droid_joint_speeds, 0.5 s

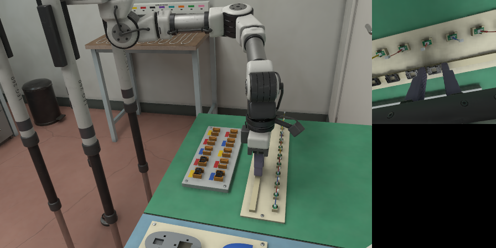R joints -18 91 101 96 90 79 102, 701 -262 827, 0 0 -100, 0 -100 0, 28. Torso joints 636. Base. Camera 752 -934 1346, -29 82 -50, 95 29 -8

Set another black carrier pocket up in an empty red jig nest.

[-0.02, 0.03, -0.03, 0.05, -0.03, 0.02, -0.02, 0.82, 0.000, 0.000, 0.000, 0.000]
